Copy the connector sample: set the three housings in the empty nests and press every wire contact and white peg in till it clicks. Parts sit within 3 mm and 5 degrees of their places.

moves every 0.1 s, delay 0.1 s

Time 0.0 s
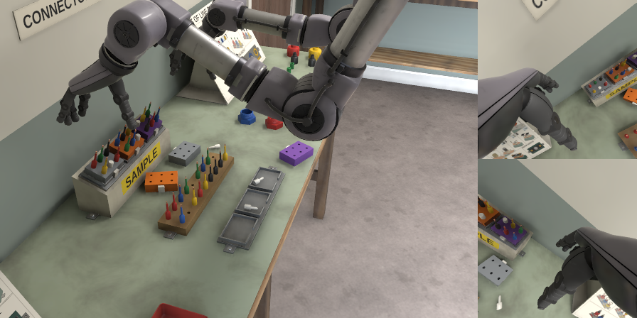C534 R468638572500600500406500534096t515488623i526605624m505606625r484606622l460602603e564591530 L437611459500600500594500467096t515512623i526395624m505394625r484394622l460398603e533593438

hold
Lm500502500
Lm500519499r501511501l500502501
Lm500544485r504542494l505524507
Li500501500m500556462r505563467l511553495
Lm500543456r504552447l512561468
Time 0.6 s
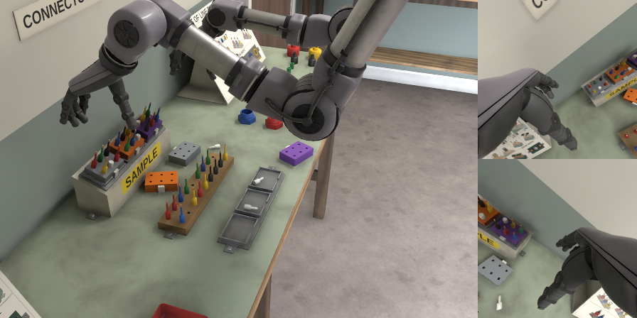C534 R468638572500600500406500534096t515488623i526605624m505606625r484606622l460602603e564591530 L437611459500600500594500467081t515512623i526395625m505437611r487435615l466423610e533593438

Lm500519467r501525456l508541453
Lm500505486r500505477l502512464
Lm500502493r500501493l499499484
Li500501501m500500495r500500495l500499494
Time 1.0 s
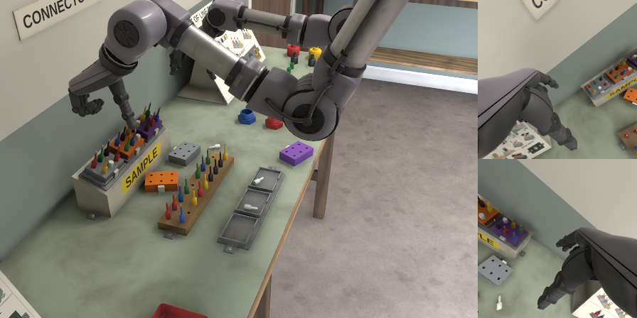C534 R468638572500600500406500534096t515488623i526605624m505606625r484606622l460602603e564591530 L437611459500600500594500467071t515512623i526396624m505456578r489460571l473463564e533593438

R503498500500500501500 L504506497500503499500t500497501i499508501l500500496
R507495501501501502500 L511515493500508497500t500493501i499511501
R511493501501502503500 L520526487499513495500t500490501i499513500
R512491501501502504500 L528535483499518493500t500489501i499511500
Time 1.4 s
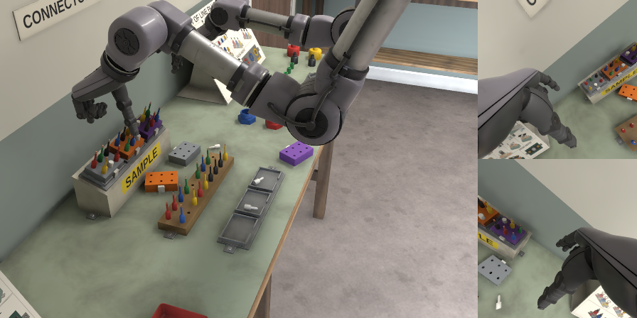C534 R470637572498600501406498534096t515488623i526605624m505606625r484606622l460602603e565592529 L440615458503600500592498460062t515508624i525405626m505456574r489460567l473462560e534594435

R515489502501502505500 L534537481500521492500t500489500i499511500
R518486503501502506500 L539537479502523492500t500489500i499511500
R521484502502503506500 L542533479503524492500t500489500i499511500
R521483502502503506500 L543529480504524493500t500489500i499511500
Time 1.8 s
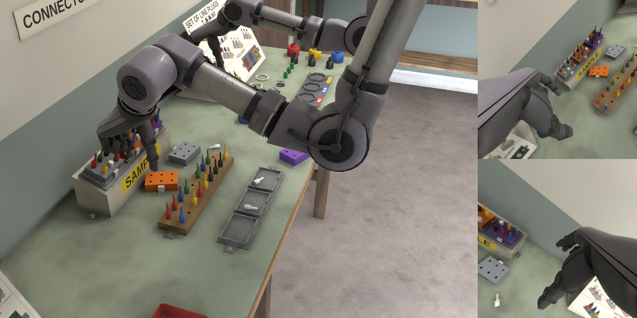C534 R476632573491600502408490537096t515488623i526605624m505606625r484606622l460602603e573595527 L454630450513599498575489435042t515494624i524419626m505456574r489460567l473462560e541596420

R521482502502503506500 L546526480505524493500t500489500i499511500
R521484502501502505500 L549522480506523492500t500491500i499511500
R519485502501502505500 L551518480507523492500t500492500i500505500
R516488501501502504500 L550513481508522492500t500492500i500504500
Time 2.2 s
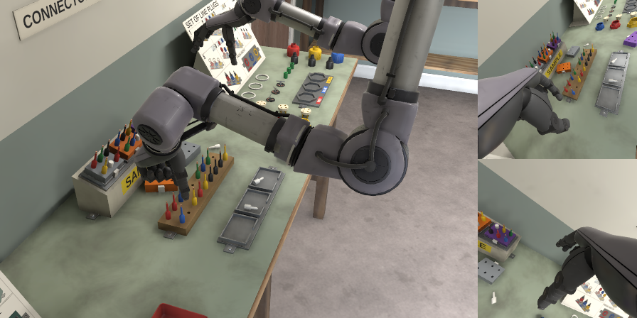C534 R485625574483598505410482540096t515488623i526605624m505606625r484606622l460602603e582597523 L474640442522598499548488413023t515482625i522432626m505456574r489460567l473462560e550594401

R513489501501501503500 L545509484508519493500t500497500
R511491501501501502500 L536505488507515494500t501491498i499513497m500500499r500500498l500500499
R507493501 L522502493505509496500t500499500i500501500m500501500r500500499l500501500
L510500497t500496500l500500501
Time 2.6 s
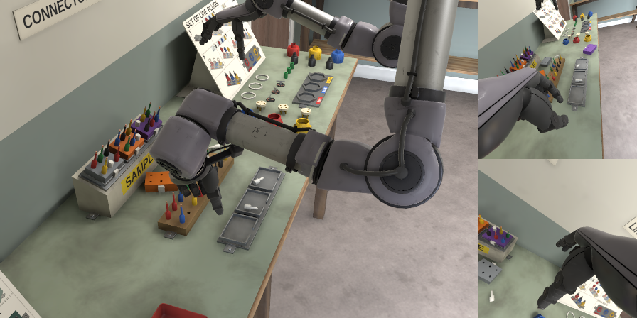C534 R490620575478597507412477542096t515488623i526605624m505606625r484606622l460602603e588598521 L491643436530595502524494403011t516474624i522440624m505456574r489460566l473462559e556589387

Lt500491498i500505498m500500499l500500499
R500500501 L499500500500500500500t501477493i498521492m500500497r500500497l500500498
Lt499500500i500498500m500500501r500500501l500499500
L500500500t499507502i501490503l500500501
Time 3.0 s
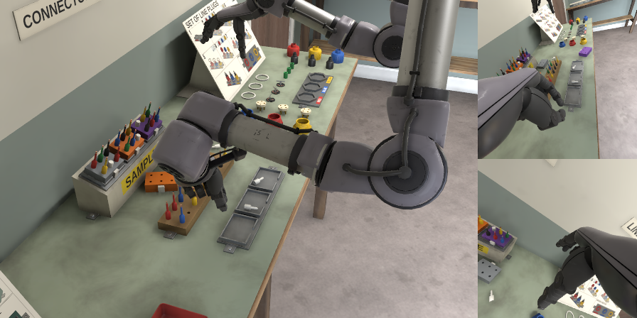C534 R490620575478597507412477542096t515488623i526605624m505606625r484606622l460602603e588598521 L493643436531595502522495403000t516461621i521450621m505457572r489460564l473463558e556588385

Lm500500502 B499495494
B496483480
B492467462
R502499503501500500500 Li500499500 B488454446
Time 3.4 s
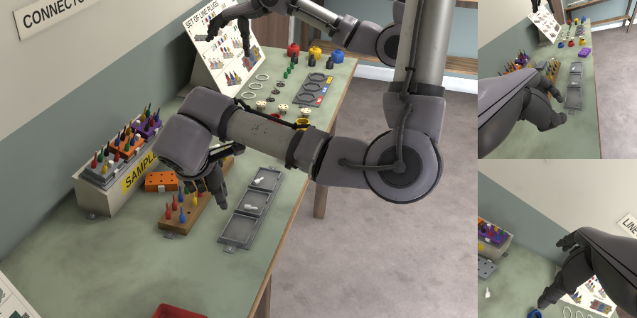C534 R495620581479597508413477545096t515488623i526605624m505606625r484606622l460602603e591598523 L493643442531595501519495402011t515472624i522436625m505457574r489460566l473463560e556588388

B485448438
B485449439
R500501499 B487454446
B492467462
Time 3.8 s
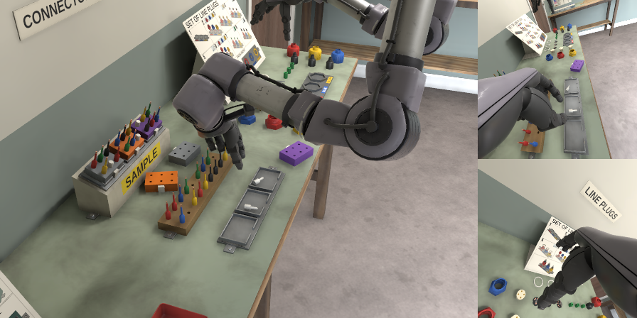C534 R528620613480597512422477558096t515488623i526605624m505606625r484606622l460602603e610598539 L502643477531595496502495400011t515472624i522435625m505457574r489460566l473463560e554588411

B496484481
hold
hold
hold
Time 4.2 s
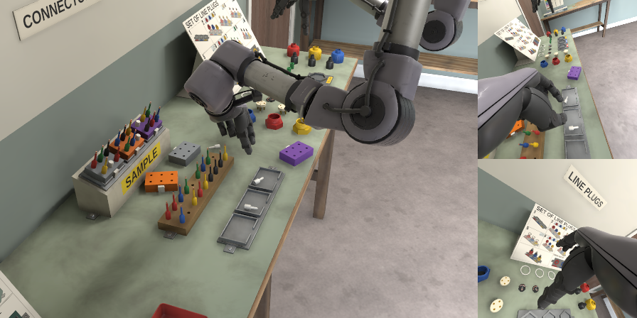C534 R538620621481597513425477562096t515488623i526605624m505606625r484606622l460602603e620598545 L505643486530595494497495400011t515472624i522435625m505457574r489460566l473463560e555588421

hold
hold
hold
R500501500 L500501500
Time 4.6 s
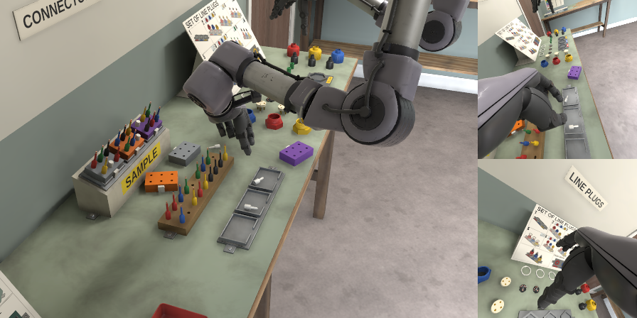C534 R538620621481597513425477562096t515488623i526605624m505606625r484606622l460602603e620598544 L506643486530595494497495400011t515472624i522435625m505457574r489460566l473463560e555588421

R500506500e500506500 L500506500e500506500
R500513500e500513500 L500513500e500513500
R501520500e500520500 L500519500e500520500
R500524500e501522500 L500524500e501523502
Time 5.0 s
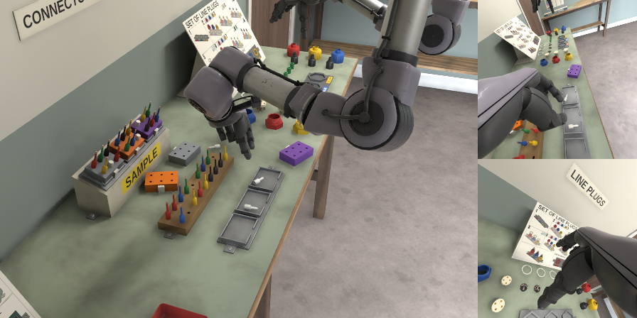C534 R538624621481597513425477562096t515488623i526605624m505606625r484606622l460602603e620600545 L506647486531595494497495400011t515472624i522435625m505457574r489460566l473463560e555591421

R500528500e502522500 L500527500e501524503
R500526500e501522500 L500526500e501523503
R500522500e501522500 L500522500e500522501
R500521500e500522500 L500521500e500522500
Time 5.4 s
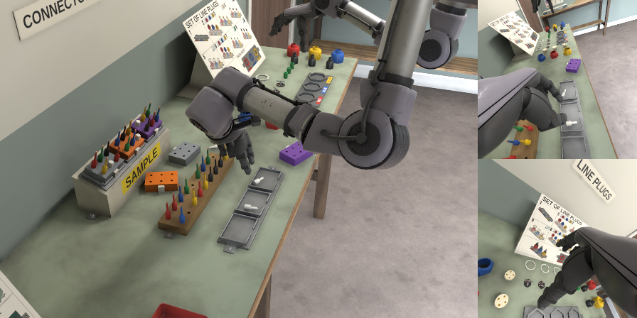C534 R538634621481597513425477562096t515488623i526605624m505606625r484606622l460602603e620609545 L506657486531595494497495400011t515472624i522435625m505457574r489460566l473463560e555600422

R500521500e500522500 L500522500e500522500
R500521500e500522500 L500522500e500522500
R500520500e499522500 L500521500e500522500
R500522500e500522500 L500521500e500522500
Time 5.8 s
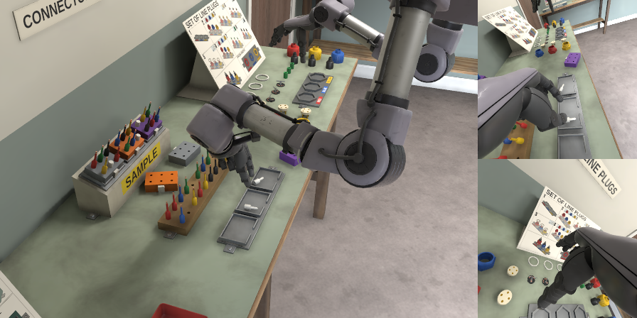C534 R538643621481597513425477562096t515488623i526605624m505606625r484606622l460602603e620618545 L506666486531595494497495400011t515472624i522435625m505457574r489460566l473463560e555609422

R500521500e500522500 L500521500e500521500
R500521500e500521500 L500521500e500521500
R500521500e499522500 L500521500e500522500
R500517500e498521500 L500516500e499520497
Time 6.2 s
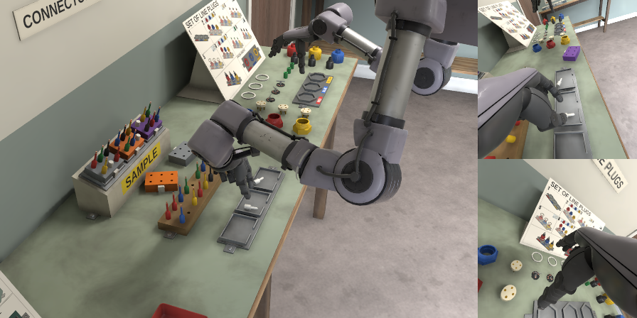C534 R538653621481597513425477562096t515488623i526605624m505606625r484606622l460602603e620629545 L506676486531595494497495400011t515472624i522435625m505457574r489460566l473463560e555620422

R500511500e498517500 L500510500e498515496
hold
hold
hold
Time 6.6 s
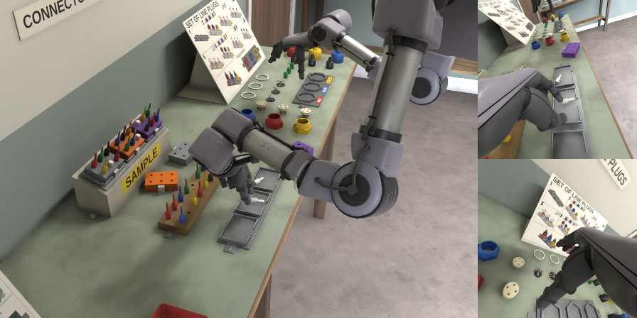C534 R538655621481597513425477562096t515488623i526605624m505606625r484606622l460602603e620634545 L506678486530595494497495400011t515472624i522435625m505457574r489460566l473463560e555624421

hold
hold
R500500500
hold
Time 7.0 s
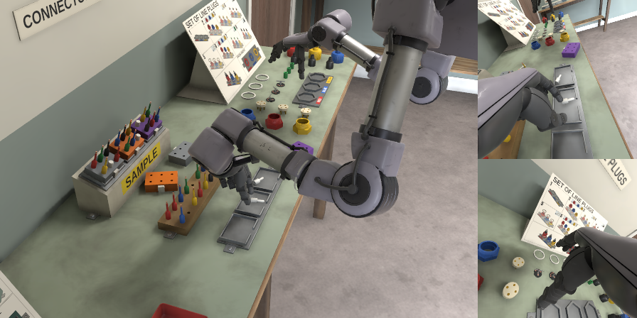C534 R538656621481597513425477562096t515488623i526605624m505606625r484606622l460602603e620634545 L506678486531595494497495400011t515472624i522435625m505457574r489460566l473463560e555624421

hold
L502496505500497500500
L506490511500492500500
L508497514500490500500
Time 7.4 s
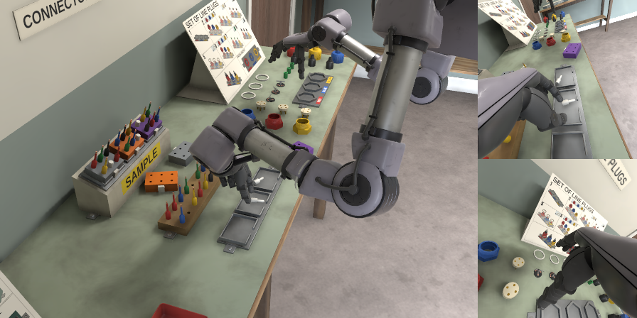C534 R538655621481597513425477562096t515488623i526605624m505606625r484606622l460602603e620634545 L506677488531595495500495400011t515472624i522435625m505457574r489460566l473463560e555624421

L509511512500492500500
L506515508500495500500
hold
L500502500
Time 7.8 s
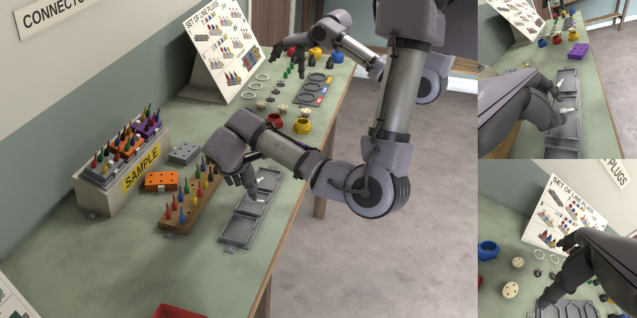C534 R538655622481597513425477562096t515488623i526605624m505606625r484606622l460602603e620634545 L509680492531595498510495401011t515472624i522435625m505457574r489460566l473463560e561626424

hold
hold
hold
L500503502500501500500
